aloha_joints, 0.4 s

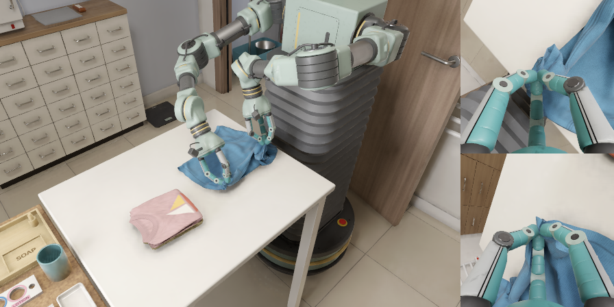R joints 71 18 -86 73 -90 55 -62, 568 78 891, 2 70 -71, 0 -71 -70, 2, tips 0 -5 147, 8 8 147, -8 7 147. L joints 98 6 -111 110 130 -109 -58, 384 60 934, 0 38 -93, 97 -23 -9, 0, tips 0 8 147, 7 -4 147, -7 -5 148. Torso joints 392. Base. Camera 1070 662 1642, -51 -57 -65, -74 67 0
[1.718, 0.112, -1.945, 1.927, 2.277, -1.906, -1.008, 0.00, 0.000, 0.008, 0.147, 0.007, -0.004, 0.147, -0.007, -0.005, 0.148, 1.247, 0.308, -1.506, 1.276, -1.578, 0.961, -1.082, 0.01, 0.000, -0.005, 0.147, 0.008, 0.008, 0.147, -0.008, 0.007, 0.147, 0.392, 0.000, 0.000, 0.000]

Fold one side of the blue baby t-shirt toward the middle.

[1.686, 0.357, -1.842, 2.094, 2.167, -1.859, -1.079, 0.26, 0.000, -0.020, 0.129, -0.025, 0.015, 0.119, 0.027, 0.016, 0.118, 1.381, 0.208, -1.641, 1.252, -1.694, 1.066, -0.915, 0.23, 0.000, 0.022, 0.128, -0.023, -0.013, 0.120, 0.022, -0.012, 0.120, 0.390, 0.000, 0.000, 0.000]
